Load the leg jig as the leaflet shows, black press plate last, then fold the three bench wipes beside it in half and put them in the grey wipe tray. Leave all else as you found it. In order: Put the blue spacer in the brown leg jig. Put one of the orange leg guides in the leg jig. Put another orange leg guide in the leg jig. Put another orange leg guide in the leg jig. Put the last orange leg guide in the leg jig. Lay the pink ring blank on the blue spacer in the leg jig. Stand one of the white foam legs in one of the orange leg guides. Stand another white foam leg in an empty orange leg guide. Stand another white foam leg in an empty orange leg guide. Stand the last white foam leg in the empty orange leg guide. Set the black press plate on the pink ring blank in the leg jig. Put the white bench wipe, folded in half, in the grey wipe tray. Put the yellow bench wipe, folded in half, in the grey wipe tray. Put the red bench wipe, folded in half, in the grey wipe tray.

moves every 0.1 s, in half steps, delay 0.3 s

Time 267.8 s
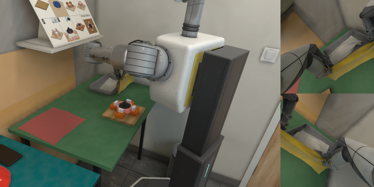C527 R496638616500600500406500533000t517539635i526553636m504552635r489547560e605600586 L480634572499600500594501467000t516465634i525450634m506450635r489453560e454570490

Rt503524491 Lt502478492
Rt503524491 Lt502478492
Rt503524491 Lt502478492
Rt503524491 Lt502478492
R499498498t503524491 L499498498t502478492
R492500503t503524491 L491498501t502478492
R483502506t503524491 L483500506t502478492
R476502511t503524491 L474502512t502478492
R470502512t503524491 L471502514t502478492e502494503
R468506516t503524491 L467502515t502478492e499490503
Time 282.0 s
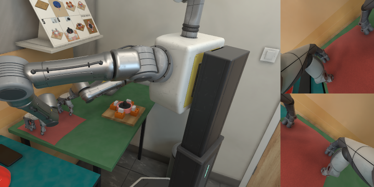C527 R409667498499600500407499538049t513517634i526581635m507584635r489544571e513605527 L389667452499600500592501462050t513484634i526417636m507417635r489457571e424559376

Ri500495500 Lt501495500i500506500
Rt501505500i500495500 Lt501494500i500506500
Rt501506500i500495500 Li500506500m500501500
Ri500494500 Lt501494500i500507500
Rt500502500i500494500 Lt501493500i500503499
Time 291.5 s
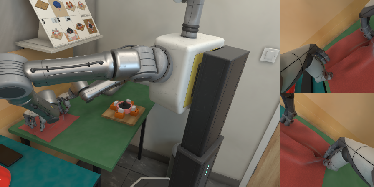C527 R407667498498600500408498538002t518544632i525560634m506563634r489547560e510601529 L389663453499600501592501461039t514477634i526422635m507421635r489456571e424557375

Rt501513495 L502514499
Rt501514495 L502522499
Rt501514495i499492498 L502518499
Rt501514495 L502506499500498500500
Rt501514495 L503498501
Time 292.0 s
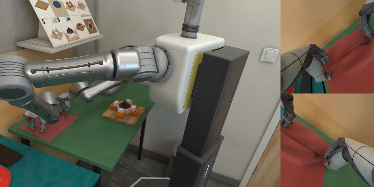C527 R407667498498600501408498539002t518544632i525560634m507563634r489547560e510601528 L389665453499600501592501461039t514477634i526422635m507421635r489456571e424558375

Rt501515494i499492497m499492497
Rt501515494 L503500501
Rt501515494 L502502499t500503500i500497500m500498500
Rt501515494 L504500499t499504500i500496500m500496500
Rt501515494 L506500498i500498500
Rt501515494 L506502498t499507500i500496500m500493500
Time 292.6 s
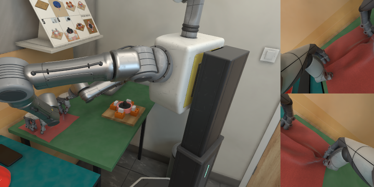C527 R407667498498600501408498539001t518543633i525559635m506563635r489547560e510601528 L390667453499600501593501462040t514477634i526421635m507421635r489456571e424560375

Rt501515494 L506502498t499508500i500496500m500492500
Rt501515494 Lt498509500i500496500m500492500
Rt501515494 Lt499509500i500496500
Rt501515494
Rt501515494 Lt499506501
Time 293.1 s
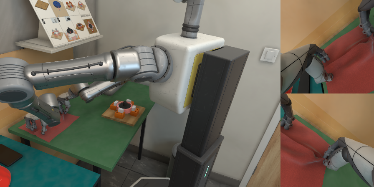C527 R407667498498600501408498539001t518544633i525559635m506563635r489547560e510601528 L391667453499600501593501462051t513482634i526416635m507414635r489456571e424560375

Rt501515494 Lt499504501m500497501
Rt501515494 Lt500495500i500502500m500501500
Rt501515494 Lt501488499i499506500m500505500r500500498
Rt501515494 L503500498500502500500t501480497i499509499m500509498r500500497
Rt501515494 L503500498t502478496i499509499m500510498r500500497
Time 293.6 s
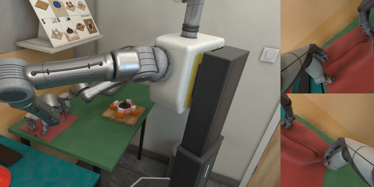C527 R407667498498600501408498539001t518544633i525559635m506563635r489547560e510601528 L391667453499600501593501462059t513486634i526413635m507410635r489456571e424560375

Rt501515494 L503500498t501483497i500510499m500510499r500500497
Rt501515494 L506498498t500489498i500509499m500508499r500500497
Rt501515494 Lt499493499i500509499m500507500r500500497
Rt501515494 L504498499t499493499i499507499m500507499r500500497
Rt501515494 L504498499t498513504i501495502m500496503r500500499
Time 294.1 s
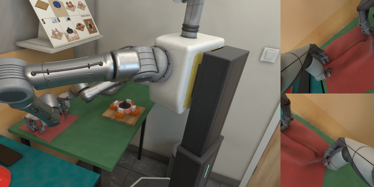C527 R407667498498600501408498539001t518544633i525559635m506563635r489547560e510601528 L391667452499600501592501461023t517463631i525425634m507423633r489456567e424560375

Rt501515494 L506498498t498511504i501496502m500497502r500500507
Rt501515494 Lt499506503i501500501m500501502
Rt501515494 L504500499t500498501i500504500
Rt501515494 L506500498t501496500i500505500m500505500
Rt501515494 Lt501495500i500504500m500505500
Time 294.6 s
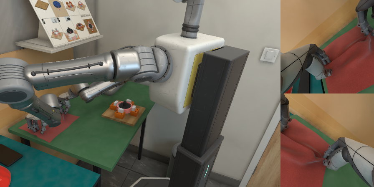C527 R407667498498600501408498539001t518544633i525559635m506563635r489547560e510601528 L392667452499600501592501461024t516467634i525428635m507425635r489457568e424560374

Rt501515494 L507502500i500504500m500505500
Rt501515494 Lt501496500i500505500m500505500
Rt501515494 L507502500t501496500i500505500m500506500
Rt501515494 Lt501496500i500505500
Rt501515494 L506502498499500498500t501496500i500506500m500501499
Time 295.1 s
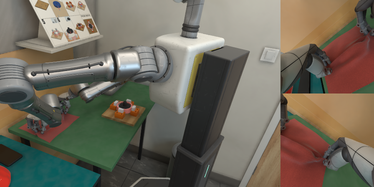C527 R407667498498600501408498539001t518544633i525559635m506563635r489547560e510601528 L393667452499600501592501461014t516463634i526434635m507431636r489456572e425560374

Rt501515494 Lt501496500i500506500
Rt501515494 Lt501496500i500507499
Rt501515494 Lt501496500i499503499
Rt501515494 Lt501495500
Rt501515494 Lt501494500
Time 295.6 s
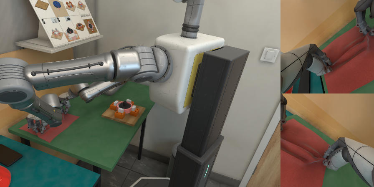C527 R407667498498600501408498539001t518544633i525559635m506563635r489547560e510601528 L393667452499600500592501461004t517457634i526440637m507434635r489456572e425560374

Rt501515494 Lt501495499i499505499m500501500
Rt501515494 Lt501488495i498509497m500505498r500500498
R504506499t501515494 L500500500t502481492i497513496m500509497r500500497
R504500499499500498500t501515494e494490499 L500492500t502480491i497513495m499509496r500500497
R506492501498500497500t501515494e490480507 L502482499t501485493i498510496m499505498r500500498
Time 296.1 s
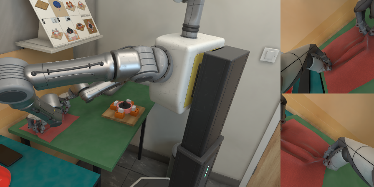C527 R407667498498600501408498539001t518544633i525559635m506563635r489547560e510601528 L394667451500600500592501461000t518454635i526441636m507434635r489456571e425560374

R506484501t501515494e489478509 L500478500t498502499i500497500m500492502r499500500
R508476502t501515494m500493497e490478514 L498476501t496521503i502480501m501477504r500500502
R510472501t501515494e491476515 L498478504t493541502i501470500m501471503r500500503
R508474502t501515494m500493497e492476513 L499484506t494535501i499477500m500478501
R507476500t501515494e491478508 Lt497522498i498484498m500487499
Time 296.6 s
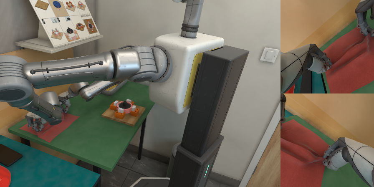C527 R407665498499600500408500539001t518543633i526560635m506561634r489547560e509598531 L393664451500600500592500461000t519450633i527440636m506437634r489456568e425558373

R507482500t501516494e492482505
R506490501t501516494e494488502
Rt501516494i498491497
Rt501516494
Rt501516494
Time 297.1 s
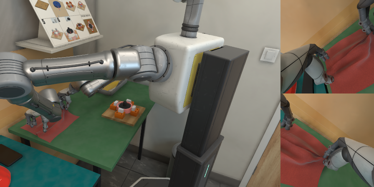C527 R409660499499600500408500539001t518544633i526560635m507561634r489547560e508593536 L392661452500600500592500461064t512489634i526409635m507408635r489456571e425555373

Rt501516494
Rt501516494m500493497
Rt501516494i498490496
Rt501516494
Rt501516494
Rt501516494
Rt501516493
Rt501516493m499492496
Rt501516493
Rt501516494
Rt501516494
Rt501516494 L501500502t501496500i499503500m500502500
Rt501517494 L499504506498500497500t501494500i499505500m500506500
Rt501517494 L497508507497500495500i500505500m500509500
Rt501516494 L497510507t501496500i500505500m500505500
Rt501516493 L499510506t501496500i500505500m500505500
Rt501516493 L499508503t500500501i500501500m500500501
